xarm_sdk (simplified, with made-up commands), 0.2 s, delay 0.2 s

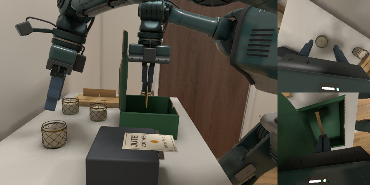R 393 -2 117, 1 -1 -100, -100 1 -1, 2. L 606 131 108, 26 6 -96, 25 -97 0, 68. Base. Camera 418 572 243, -1 -97 -24, -100 -1 5
right.set_servo_cartesian([392.5, -2.4, 116.9, -179.5, -0.4, -90.5])
right.set_gripper_position(18)
left.set_servo_cartesian([606.2, 130.8, 108.3, 179.8, -15.3, 14.4])
left.set_gripper_position(528)
base.move(0.0, 0.0, 0.0)

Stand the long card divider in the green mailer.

right.set_servo_cartesian([386.6, -7.7, 82.9, -179.5, 0.1, -90.5])
right.set_gripper_position(28)
left.set_servo_cartesian([606.2, 131.0, 108.3, 179.7, -15.2, 14.4])
base.move(0.1, 0.1, 0.0)
